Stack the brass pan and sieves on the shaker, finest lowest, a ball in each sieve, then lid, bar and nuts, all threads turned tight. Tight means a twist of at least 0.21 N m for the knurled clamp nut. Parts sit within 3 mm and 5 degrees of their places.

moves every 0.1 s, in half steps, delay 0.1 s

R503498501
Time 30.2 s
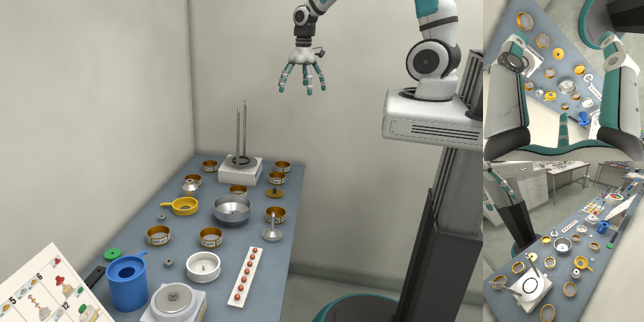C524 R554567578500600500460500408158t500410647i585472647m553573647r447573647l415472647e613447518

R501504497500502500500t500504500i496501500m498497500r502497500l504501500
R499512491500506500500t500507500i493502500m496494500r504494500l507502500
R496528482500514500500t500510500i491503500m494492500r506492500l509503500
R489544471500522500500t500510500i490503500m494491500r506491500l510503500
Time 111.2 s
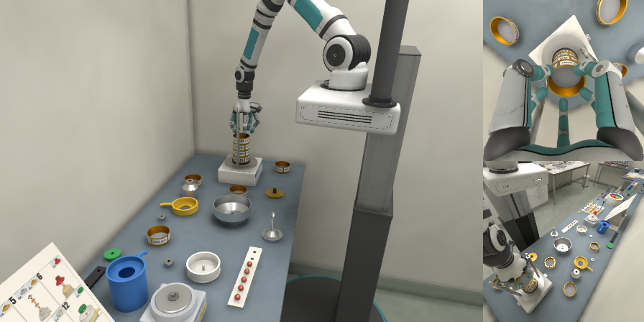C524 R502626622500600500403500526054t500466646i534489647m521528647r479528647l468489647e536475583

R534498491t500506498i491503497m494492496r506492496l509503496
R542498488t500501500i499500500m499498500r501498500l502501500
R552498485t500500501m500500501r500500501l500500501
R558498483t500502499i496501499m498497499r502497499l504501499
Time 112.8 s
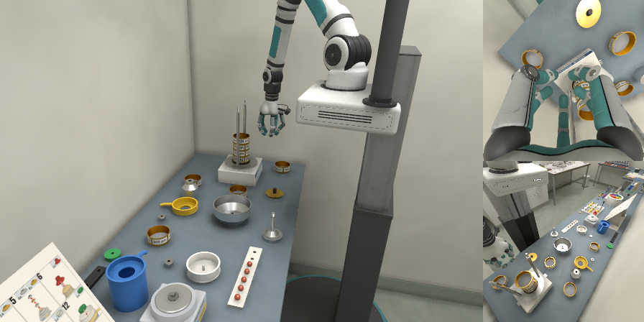C524 R531626615500600500403500526039t500472647i526491646m516522646r484523646l473491646e549468584

B498514500
B497528499
B495541498
B494549498
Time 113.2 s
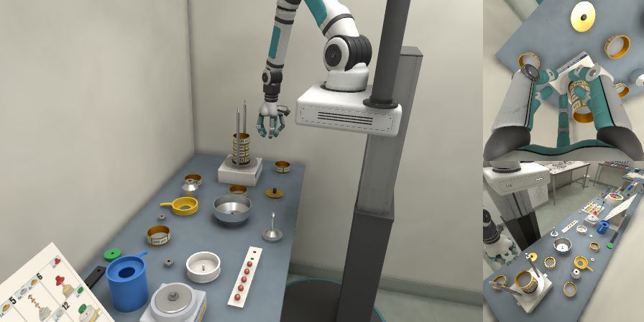C524 R529626606500600500403500526039t500472647i526491646m516522646r484523646l473491646e546468574

B494550499
B495544499
B496533499
B498518500
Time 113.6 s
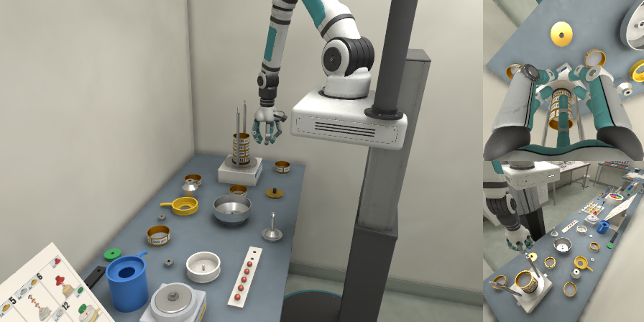C524 R523626587500600500403500526039t500472647i526491646m516522646r484523646l473491646e542468559

hold
hold
hold
hold
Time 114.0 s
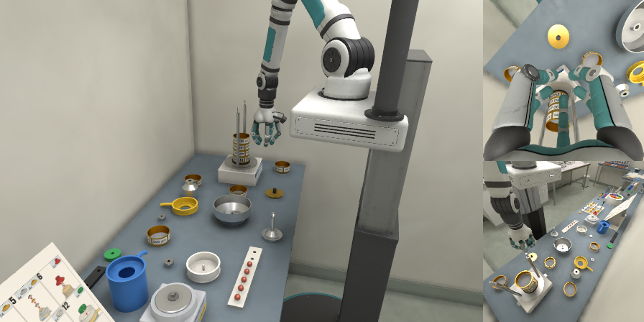C524 R523626586500600500404500526039t500472647i526491646m516522646r484523646l473491646e541468555

hold
hold
hold
hold
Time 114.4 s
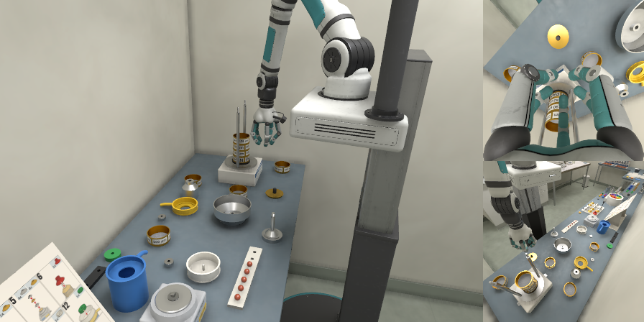C524 R523626586500600500403500526039t500472647i526491646m516522646r484523646l473491646e541468555

R500502488
R498504471500498500500
R494508445500496500500
R488512423500496500500
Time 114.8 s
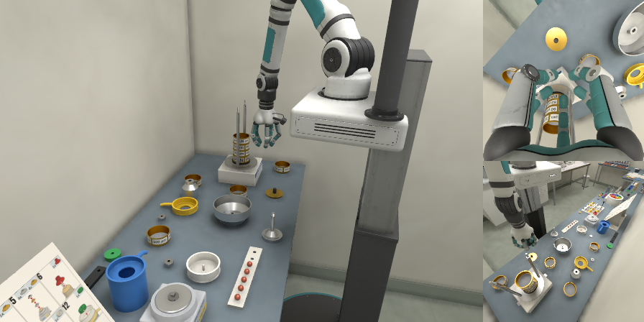C524 R522627580500600500403500525039t500472647i526491646m516522646r483523646l473491646e539468553

R486518405500494500500
R485520396500492500500
R485520392500494500500
R486520389500494500500
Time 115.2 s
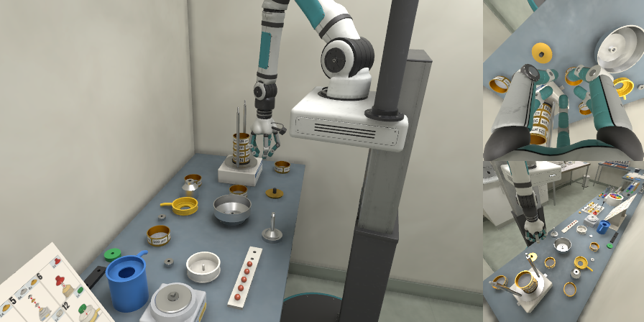C524 R518632558500600500402500520039t500472647i526491646m516522646r483523646l473491646e529468547

R486520389500494500500
R485520392500492500500
R486520393500492500500
R485520392498494501500
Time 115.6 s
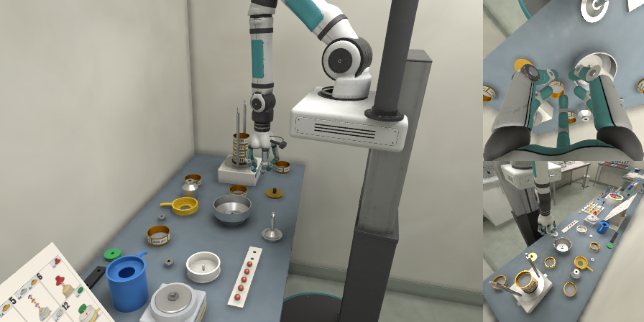C524 R515637534501600501401500515039t500472647i526491646m516522646r483523646l473491646e514472534

R485520392498494501500
R485520392498492501500
R484520395498492501500
R484520395498494501500
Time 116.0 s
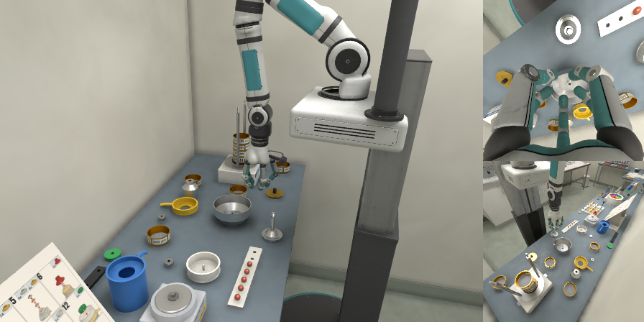C524 R511641511501600501400500510039t500472647i526491646m516522646r483523646l473491646e502477512

R484520395498494501500
R484520395498494501500
R485522399498494501500
R486524405498494501500
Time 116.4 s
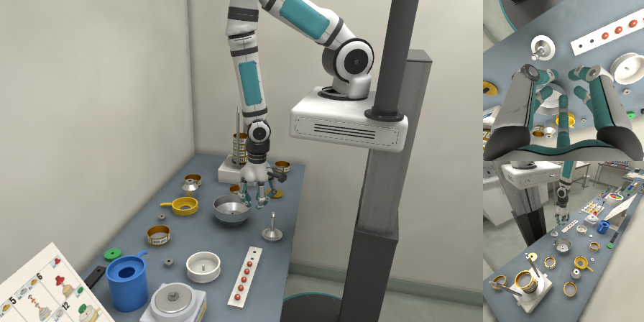C524 R508645491500600501400500506039t500472647i526491646m516522646r483523646l473491646e499481492

R485530411498494501500
R484536413497494499500
R487548419497494499500
R489558429498494501500
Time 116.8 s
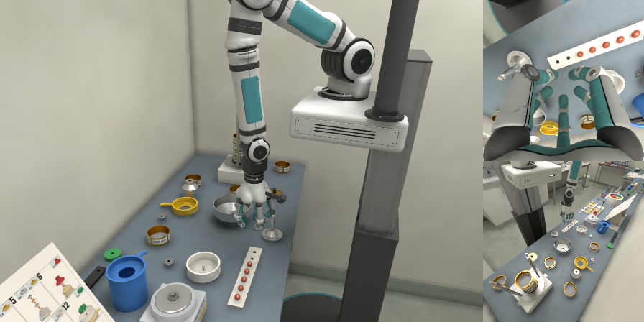C524 R505653471501600501400500502039t500472647i526491646m516522646r483523646l473491646e500487471

R494568448
R496570467498498501500
R499556487
R501534497
